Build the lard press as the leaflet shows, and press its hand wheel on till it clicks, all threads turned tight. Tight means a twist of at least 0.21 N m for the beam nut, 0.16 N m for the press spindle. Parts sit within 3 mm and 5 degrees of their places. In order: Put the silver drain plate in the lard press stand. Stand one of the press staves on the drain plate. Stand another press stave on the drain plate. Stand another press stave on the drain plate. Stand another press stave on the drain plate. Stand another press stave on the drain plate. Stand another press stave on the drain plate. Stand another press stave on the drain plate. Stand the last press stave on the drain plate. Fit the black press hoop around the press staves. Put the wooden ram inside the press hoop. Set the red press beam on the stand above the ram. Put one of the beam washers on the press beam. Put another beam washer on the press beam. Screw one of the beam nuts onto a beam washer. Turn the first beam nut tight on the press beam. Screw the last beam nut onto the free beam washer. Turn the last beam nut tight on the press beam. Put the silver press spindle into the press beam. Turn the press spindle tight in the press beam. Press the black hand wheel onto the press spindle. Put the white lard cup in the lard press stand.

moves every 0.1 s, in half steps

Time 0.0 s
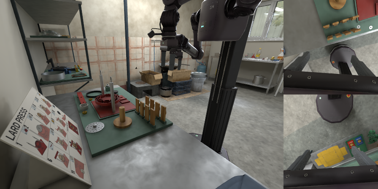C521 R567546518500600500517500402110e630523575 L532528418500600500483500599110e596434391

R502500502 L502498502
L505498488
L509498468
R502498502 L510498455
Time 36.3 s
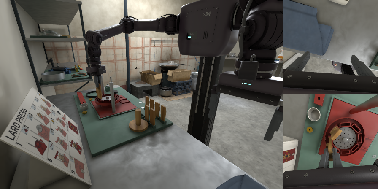C521 R429564454500600500558500581009e476469506 L561548322500600500434500575110e629455340

R506510500
R508522500498502500500
R506530502
R502530502
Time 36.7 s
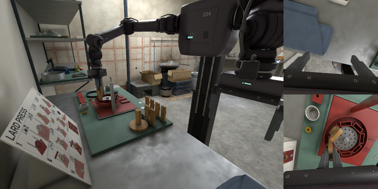C521 R429569454500600499559500581009e476471506 L561548322500600500434500575110e629455340

R502520502
hold
hold
R504500502500500500512
hold
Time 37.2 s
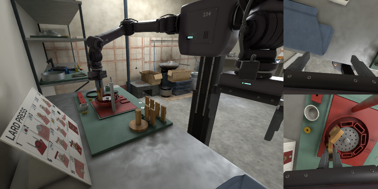C521 R429571454500600499559501581009e476472505 L561548322500600500434500575110e629455340

hold
hold
hold
hold
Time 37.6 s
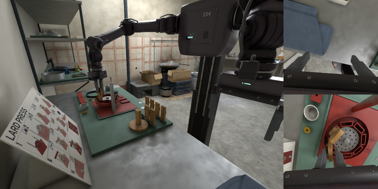C521 R429571454500600499559500581021e476472505 L561548322500600500434500575110e629455340

R502490500500500500503
R502458498500498500500
R508428490500492500500
R522422457500466500500e499460474
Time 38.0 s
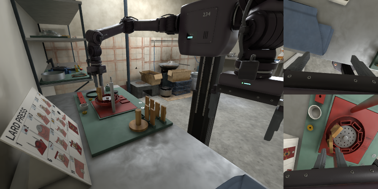C521 R430561452500600499554500584024e476469507 L561548322500600500434500575110e629455340

R540434420500436500500
R555458397502416500500
R567482393500404500500
R578498402500400500500
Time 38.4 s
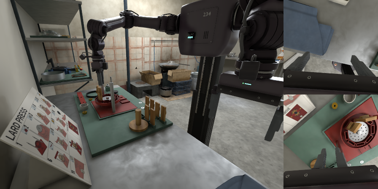C521 R443554430500600500489500599024e476462494 L561548322500600500434500575110e629455340

R584506416500398502500
R593514434498396500500e509484444
R600520449498396498500e510486452
R606526463500396500500
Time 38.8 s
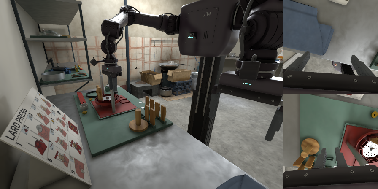C521 R465557415500600500421500561024e478458484 L561548322500600500434500575110e629455340

R613532475500396500500
R618536491500398500500
R618540503498402498500
R617546517498408498500
